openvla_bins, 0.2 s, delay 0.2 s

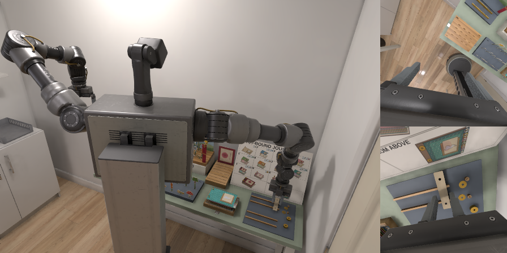R 482 416 1328, -3 89 45, 90 22 -38, 29. L -571 -97 1286, -3 89 45, 100 6 -6, 110. Base. Camera 1797, 3 -89 -45

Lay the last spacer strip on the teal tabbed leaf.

128 131 129 128 128 127 67 128 128 128 128 128 128 255 128 128 128
